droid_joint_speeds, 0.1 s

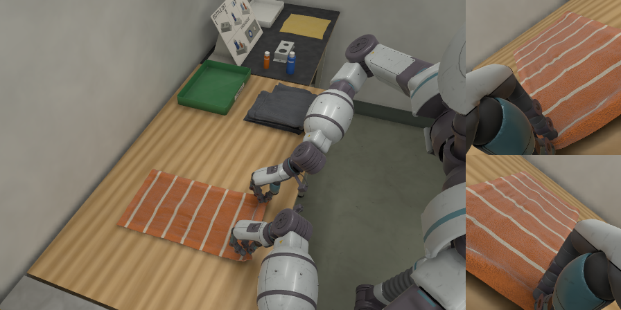R joints 76 65 -100 132 7 -65 91, 515 -218 47, 9 0 -100, 100 2 9, 0, tips 18 47 153, 26 58 153, 6 62 154. L joints 64 38 -85 126 8 -83 80, 525 -5 48, 9 -2 -100, -99 13 -9, 0, tips 21 -46 154, 33 -62 155, 6 -61 153. Torso joints 514. Base. Camera 398 674 1136, 17 -69 -70, -97 -24 0

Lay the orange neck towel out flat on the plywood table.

[0.00, 0.00, 0.00, -0.01, 0.01, 0.01, 0.00, 1.00, 0.000, 0.000, 0.000, 0.000, 0.000, 0.000, 0.000, 0.000, 0.000, 0.01, -0.03, 0.00, -0.02, 0.05, -0.05, -0.01, 1.00, 0.000, 0.000, 0.000, 0.000, 0.000, 0.000, 0.000, 0.000, 0.000, 0.000, 0.000, 0.000, 0.00]
